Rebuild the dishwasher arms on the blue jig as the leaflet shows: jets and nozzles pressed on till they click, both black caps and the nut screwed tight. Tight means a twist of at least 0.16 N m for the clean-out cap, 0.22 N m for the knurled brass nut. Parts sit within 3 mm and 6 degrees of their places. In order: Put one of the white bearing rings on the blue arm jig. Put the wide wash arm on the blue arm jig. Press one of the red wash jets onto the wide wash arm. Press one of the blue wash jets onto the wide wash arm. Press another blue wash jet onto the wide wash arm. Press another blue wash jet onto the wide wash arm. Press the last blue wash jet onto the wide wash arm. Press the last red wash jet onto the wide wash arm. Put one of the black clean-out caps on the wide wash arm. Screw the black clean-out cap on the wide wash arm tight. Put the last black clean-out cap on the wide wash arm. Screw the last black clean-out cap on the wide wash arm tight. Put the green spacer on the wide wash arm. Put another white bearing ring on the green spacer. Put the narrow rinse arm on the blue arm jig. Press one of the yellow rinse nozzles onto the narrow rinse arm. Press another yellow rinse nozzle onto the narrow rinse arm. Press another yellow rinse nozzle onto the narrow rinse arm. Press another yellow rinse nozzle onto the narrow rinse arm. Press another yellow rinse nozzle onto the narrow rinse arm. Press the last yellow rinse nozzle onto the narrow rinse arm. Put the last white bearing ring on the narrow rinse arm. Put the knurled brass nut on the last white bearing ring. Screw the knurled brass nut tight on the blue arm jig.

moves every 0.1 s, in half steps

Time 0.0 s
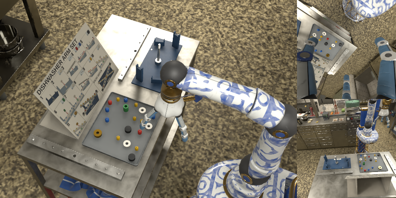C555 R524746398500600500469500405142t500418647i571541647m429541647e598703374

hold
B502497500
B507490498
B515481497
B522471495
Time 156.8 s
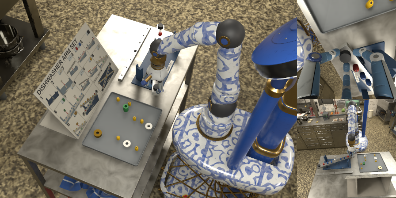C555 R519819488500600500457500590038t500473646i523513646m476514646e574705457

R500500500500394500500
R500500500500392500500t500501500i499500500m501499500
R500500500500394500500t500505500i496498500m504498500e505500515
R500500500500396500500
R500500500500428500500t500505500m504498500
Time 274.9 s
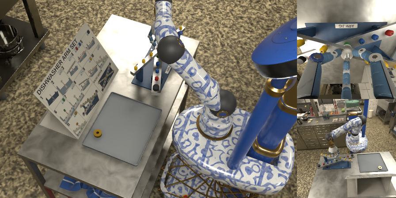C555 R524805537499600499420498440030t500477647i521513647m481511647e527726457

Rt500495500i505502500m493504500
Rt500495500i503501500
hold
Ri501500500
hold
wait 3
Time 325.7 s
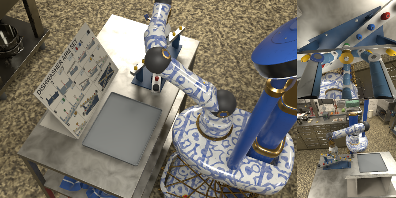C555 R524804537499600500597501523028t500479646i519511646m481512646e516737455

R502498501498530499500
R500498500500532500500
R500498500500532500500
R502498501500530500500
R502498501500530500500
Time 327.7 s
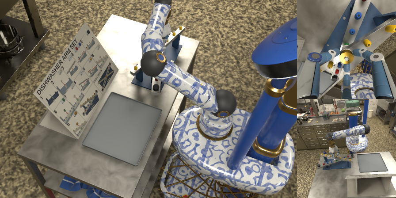C555 R524804537500600500596500472038t500473647i522514646m477514646e513742455

hold
Rm499500500
hold
R500498500500494500500
R502498501500456500500e506490501
R502498501500414500500t500503500i498499500m502499500
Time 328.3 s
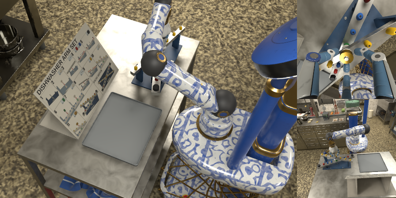C555 R524804537500600500599500485044t500470647i526515646m474515646e513741455

R500500500500394500500t500505500i496498500m504498500
R500500500501400498500t500505500
R500500500501436498500t500505500i496497500m504497500
R500500500500476500500t500505500i496497500m504497500
Rt500501500i496497500m504497500
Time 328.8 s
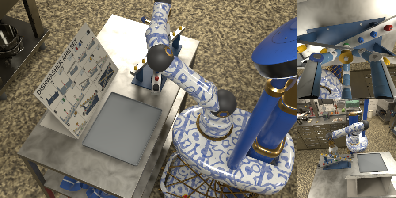C555 R524804537500600500587500550032t500476647i521512646m479512647e518734455

Ri499499500m499500500
Rt500510496i490494495m511494495
Rt500520491i479488488m521488488
R500500500500502500500t500520491i479488488m522487488
R500498500500512500500t500518492i481489490m519488490
R500498500500524500500
R500498500500530500500
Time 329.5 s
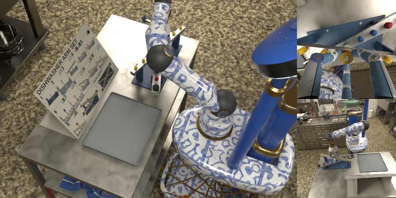C555 R524804537500600500591500542028t500478646i519511646m481512646e518735455

R500498500500532500500
R500498500500532500500
R500498500500532500500
R500498500500532500500t500517492i481488489m518486489
R500498500500530500500
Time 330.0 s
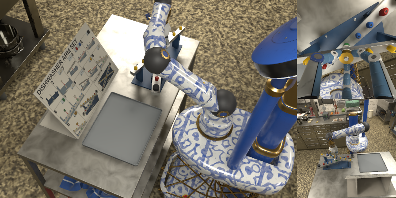C555 R524804537500600500599500517028t500478646i519511646m481512646e515738455

R500498500500530500500
R500498500500532500500
R500498500500532500500t500518491i480488488m519485488
R500498500500532500500t500520490i477486486m522483486
R500498500500530500500t500522489i474485484m524482484
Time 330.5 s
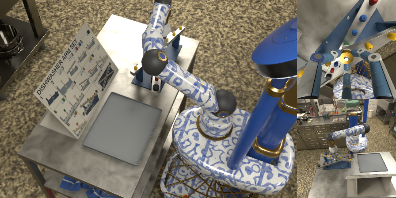C555 R524804537500600500599500486028t500478646i519511646m481512646e514740455

R500498500500528500500t500523488i473484483m525481483
R500498500500520500500
hold
hold
hold
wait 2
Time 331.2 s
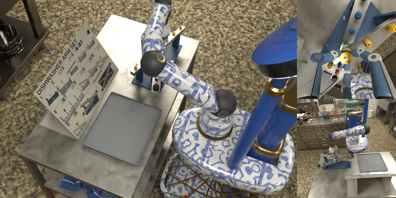C555 R524804537500600500596500472028t500478646i519511646m482512646e513742455

Rm524480483
R500496500
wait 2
Rt500512495i486492493m513489493
Rt500499500i499500500m501500500
Ri501500500m499500500
Rt500499500i501501500m499500500
Rt500499499i501501499m499500499
Rt500498499i502501499m498501499
Rt500494500i505502500m495502500
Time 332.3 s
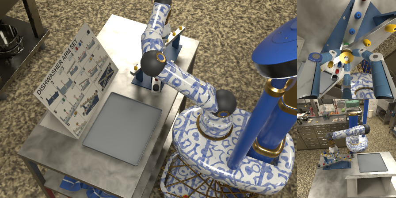C555 R524804537500600500596500472035t500475646i522513646m479514646e513742455

Rm494502500
Ri503502501m496501501
Rt500499500
Rm500499500
hold
R502498501500476500500e502498501
R502498501500434500500
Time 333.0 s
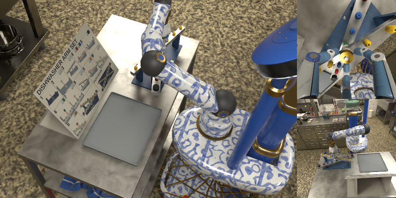C555 R524804537500600500598500478044t500470646i526515647m474515646e513741455

R500498500500402500500t500505500i495497500m504498500
R500498500500390500500
R500500500500416500500t500505500i495497500m504498500
R500502500500458500500t500505500i495497500m504498500
Rt500505500i495497500m504498500
